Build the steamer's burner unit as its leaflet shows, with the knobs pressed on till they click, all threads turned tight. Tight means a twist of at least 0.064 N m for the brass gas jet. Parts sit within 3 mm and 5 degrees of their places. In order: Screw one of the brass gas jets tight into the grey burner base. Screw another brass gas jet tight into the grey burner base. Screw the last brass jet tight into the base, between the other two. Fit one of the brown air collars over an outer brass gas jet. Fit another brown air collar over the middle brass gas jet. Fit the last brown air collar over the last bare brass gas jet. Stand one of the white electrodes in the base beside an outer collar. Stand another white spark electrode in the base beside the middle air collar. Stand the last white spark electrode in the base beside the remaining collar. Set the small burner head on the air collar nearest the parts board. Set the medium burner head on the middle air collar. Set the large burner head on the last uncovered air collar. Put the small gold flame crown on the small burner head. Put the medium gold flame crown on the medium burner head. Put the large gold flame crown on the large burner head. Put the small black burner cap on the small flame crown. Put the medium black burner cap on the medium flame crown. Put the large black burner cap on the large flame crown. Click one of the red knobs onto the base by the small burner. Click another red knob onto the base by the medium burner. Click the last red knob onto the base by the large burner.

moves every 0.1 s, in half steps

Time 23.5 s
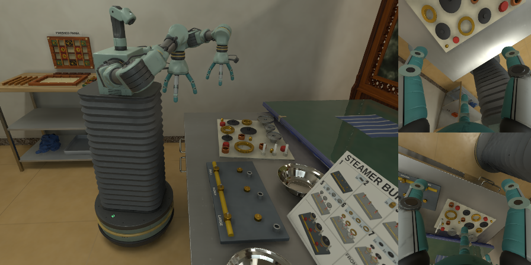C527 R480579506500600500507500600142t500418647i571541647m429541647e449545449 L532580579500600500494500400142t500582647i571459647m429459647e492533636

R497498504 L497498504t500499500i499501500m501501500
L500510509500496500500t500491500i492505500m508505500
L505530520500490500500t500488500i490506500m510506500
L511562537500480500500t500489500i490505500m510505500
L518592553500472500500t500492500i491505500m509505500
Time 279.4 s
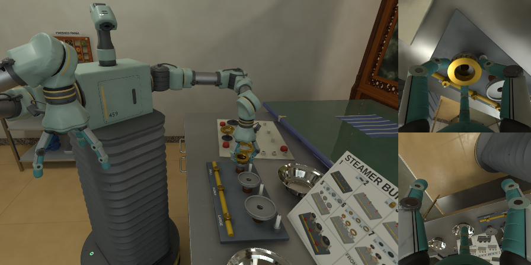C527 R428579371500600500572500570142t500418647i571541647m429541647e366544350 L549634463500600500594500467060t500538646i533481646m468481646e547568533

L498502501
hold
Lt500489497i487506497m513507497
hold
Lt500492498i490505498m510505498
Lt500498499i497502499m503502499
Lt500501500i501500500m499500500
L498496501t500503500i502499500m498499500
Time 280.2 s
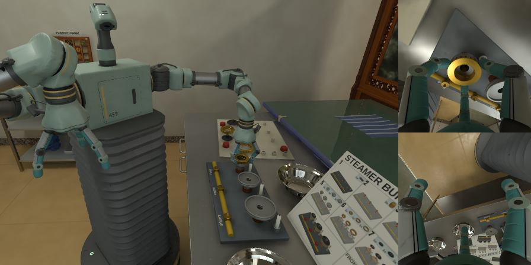C527 R428579371500600500572500570142t500418647i571541647m429541647e366544350 L549635463500600500594500467061t500539646i534480646m467481646e547568533

L498494501t500503500i503499500m498498500
Lt500504500i503498500m497498500
L498490501t500511500i510494500m489494500
L498468505t500514500i512493500m487493500
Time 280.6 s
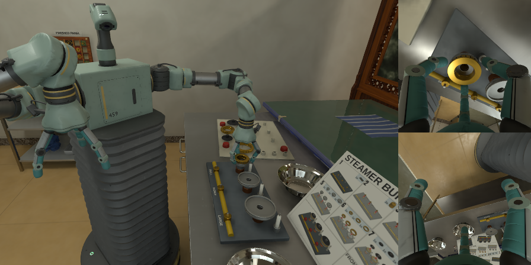C527 R428579371500600500572500570142t500418647i571541647m429541647e366544350 L549634463500600500594500467077t500547646i541476646m460477647e547568533

L498448514m489494500
L497446555499504498500t500506500
L496460599500508500500
L493484640500512500500
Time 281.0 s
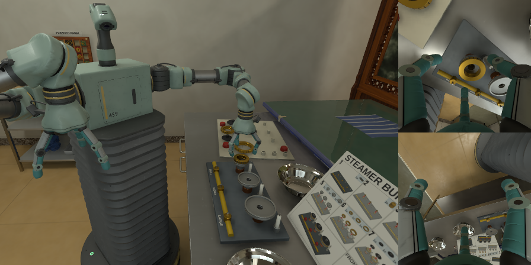C527 R428579371500600501572500570142t500418647i571541647m429541647e366544350 L549627471500600500593500464095t500556646i548472646m452472646e545565540

L492504663500512500500
L494518671500514500500
L492524672500514500500
L492524672502514499500
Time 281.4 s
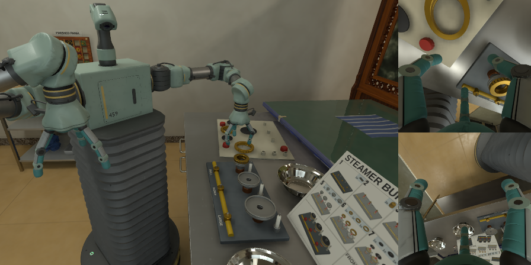C527 R428579372500600500572500570142t500418647i571541647m429541647e366544350 L549630498500600499591500458095t500556646i548472646m452472646e534565563

L492524672502512499500
L493524673502512499500e387494622
L493524673500512500500e383494608
L493524673500514500500e381494596
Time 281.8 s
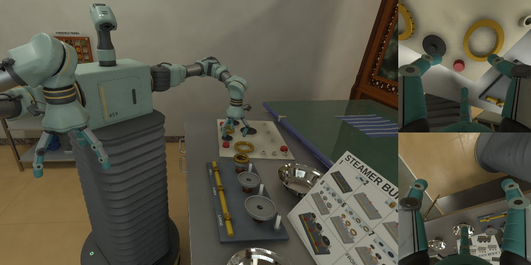C527 R428579372500600500572500570142t500418647i571541647m429541647e366545350 L548634524500600500588500452095t500556646i548472646m452472646e517564584

L492524672500514500500e382492582
L492524665500514500500e390490567
L493524658502512499500
L493520640502510499500
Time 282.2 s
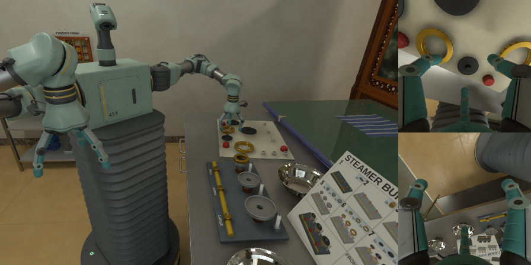C527 R428579372500600500572500570142t500418647i571541647m429541647e366544350 L548638547500600499584500446095t500556646i548472646m452472646e499562596

L493516621502508499500
L495512593502508499500
L495508569
L496504544
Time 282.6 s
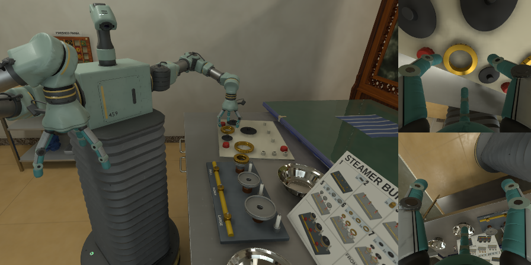C527 R428579372500600500572500570142t500418647i571541647m429541647e366544350 L547641564500600500582500442095t500556646i548472646m452472646e490560599

hold
hold
hold
hold
L497520499e506516499
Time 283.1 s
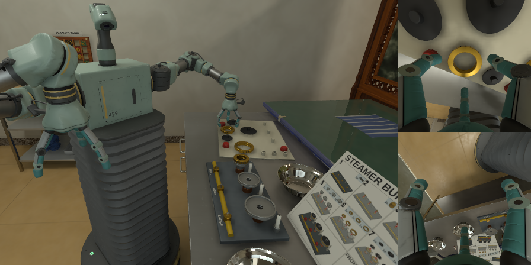C527 R428579372500600500572500570142t500418647i571541647m429541647e366544350 L547641566500600500581500442095t500556646i548472646m452472646e489560600

L497542499
L499556498
L499552498
L498536501
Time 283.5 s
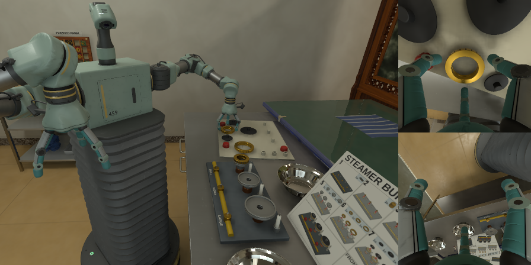C527 R428579372500600500572500570142t500418647i571541647m429541647e366544350 L547648566500600500582500442095t500556646i548472646m452472646e490563599

hold
hold
L497498499
hold
hold
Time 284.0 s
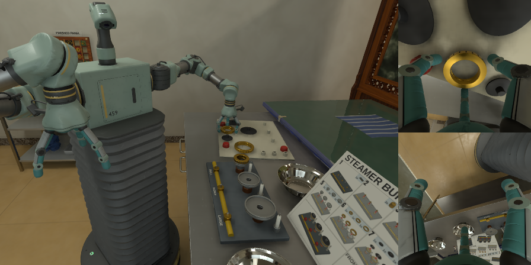C527 R428579372500600500572500570142t500418647i571541647m429541647e366544350 L547651566500600500582500442095t500556646i548472646m452472646e491564599

hold
hold
L497496499
hold
hold
Lt500494500i495503500m505503500
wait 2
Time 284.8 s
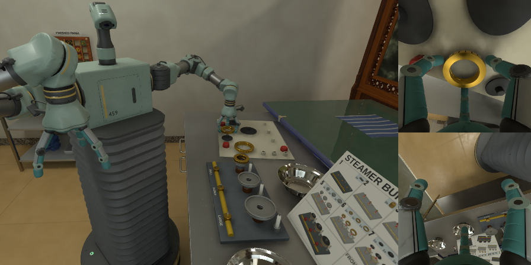C527 R428579372500600500572500570142t500418647i571541647m429541647e366544350 L547651566500600500581500442088t500552646i545474646m455474646e491564599

Lt500495500i495503500m505503500
Lt500495500
Lt500499500i498501500m502501500
Lt500496500i493504500m506503500
Lt500492499i488507498m512507498
Lt500489499i485509498m515508498
hold
L499484498m513507498
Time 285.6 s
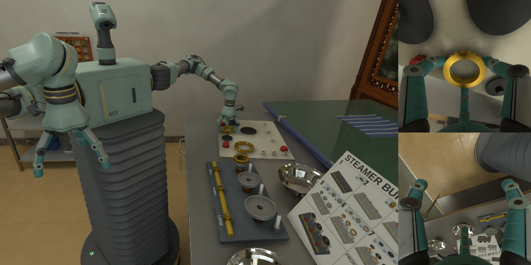C527 R428579372500600500572500570142t500418647i571541647m429541647e366544350 L547651566500600500582500442078t500547646i541476646m460477646e491564599

L499458498
L500436476
L500422438500498500500e518486491
L501424394500496500500e542496482
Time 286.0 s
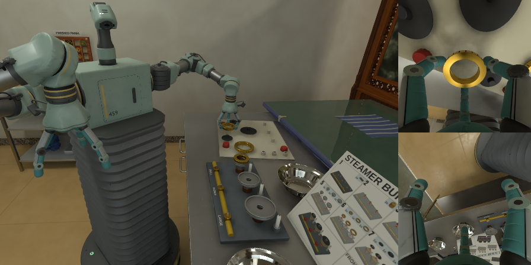C527 R428579372500600500572500570142t500418647i571541647m429541647e366544350 L547642561500600500582500442078t500547646i541476646m460477646e491561599

L503438360500494500500
L503452342500492500500
L504462335500492500500
L503466333498492501500
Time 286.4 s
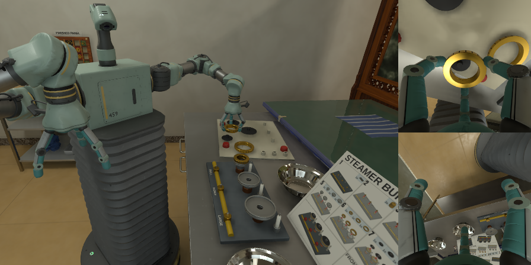C527 R428579372500600500572500570142t500418647i571541647m429541647e366544350 L548635537500600500584500446078t500547646i541476646m460477646e503562593

L502466331498492501500
L502466331498492501500
L501466329500492500500
L501466329500494500500
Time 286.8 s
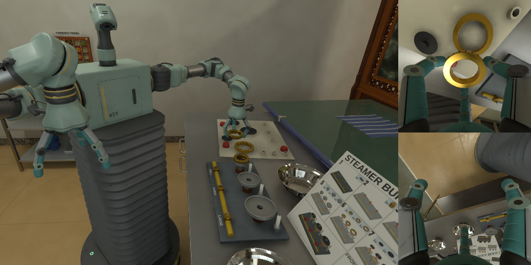C527 R428579372500600500572500570142t500418647i571541647m429541647e366544350 L549631511500600500586500449078t500547646i541476646m460477646e522564579

L501466329500494500500
L502466331500494500500e601500353
L502466331497492499500e590494347
L502466331497492499500e577490340
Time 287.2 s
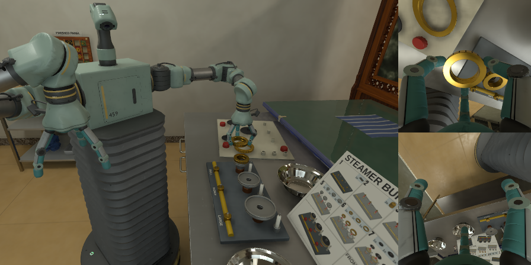C527 R428579372500600500572500570142t500418647i571541647m429541647e366544350 L550626484500600500588500453078t500547646i541476646m460477646e538565557

L502466331499492498500e564490335
L502466331500492500500e553492331
L502466331500492500500e540490327
L501470334499492498500e526490331
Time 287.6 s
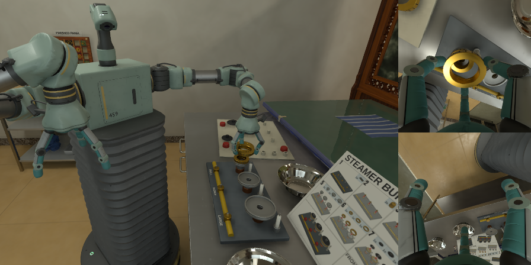C527 R428579371500600500572500570142t500418647i571541647m429541647e366544350 L551622458499600500590501456078t500547646i541476646m460477646e547563532

L502476340499494498500e514486337
L502492358497494499500
L501516385
L499534419497496499500
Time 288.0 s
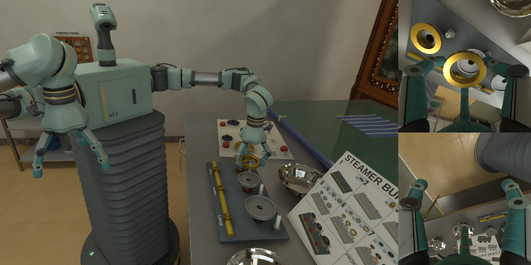C527 R428579371500600500572500570142t500418647i571541647m429541647e366544350 L551622436500600500591500459078t500547646i541476646m460477646e549562509

L499544452
L501536478
hold
hold
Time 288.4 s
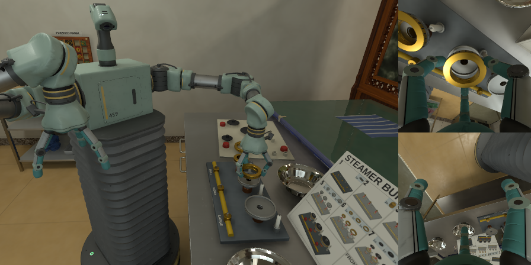C527 R428579371500600500572500570142t500418647i571541647m429541647e366544350 L552628431500600500592500460078t500547646i541476646m460477646e548566503

L498500501
hold
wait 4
L497496504
L498496505
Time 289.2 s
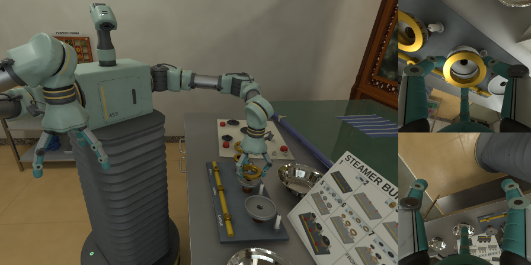C527 R428579371500600500572500570142t500418647i571541647m429541647e366544350 L552628431500600499592500460078t500547646i541476646m460477646e548566503

hold
L499494503502500499500
hold
L498494501
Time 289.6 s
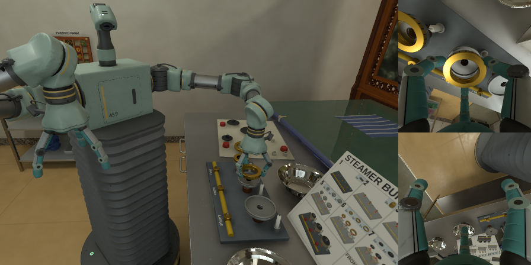C527 R428579371500600500572500570142t500418647i571541647m429541647e366544350 L552628432500600500592500460078t500547646i541476646m460477646e548566503

L496496502500500500500
L497496504
L497504504
L499518503
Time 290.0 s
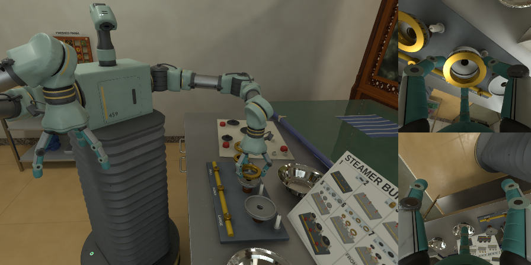C527 R428579371500600500572500570142t500418647i571541647m429541647e366544350 L552628432500600500592500460078t500547646i541476646m460477646e548566503

L496530502
L498534501
L496528502
hold
